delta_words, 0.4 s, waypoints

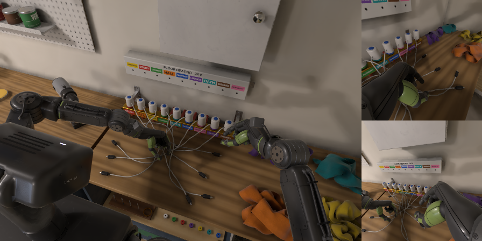R 147 564 475, -68 69 25, 33 -2 94, 9, tips 16 29 124, 16 63 124, 6 43 74, -10 40 65, -21 39 59. L -57 765 552, 34 81 -48, -77 -6 -64, 11, tips 15 -28 123, 16 -65 125, 6 -44 74, -10 -40 66, -21 -39 59. Base. Camera 875, 1 72 70, 100 -1 0

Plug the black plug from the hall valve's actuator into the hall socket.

R right 0 open 6t500496501i500505501m500500500r500500501l500500501 L right 75 down 63 near 85 tipnear 7 cw 14 tipright 8 open 4t500503501i499497501m500500500r500500500l500500500 B500500500
